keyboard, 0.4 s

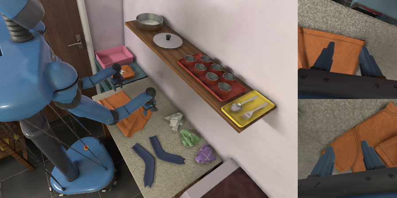R 74 1075 815, -1 100 -1, -77 -1 -64, 58. L -192 1076 1066, -1 100 0, 77 1 64, 54. Base. Camera 1147, 5 75 66, 100 -7 0

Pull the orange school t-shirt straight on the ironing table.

R> d24 f13 w48 x11 L> d22 f12 w12 x12
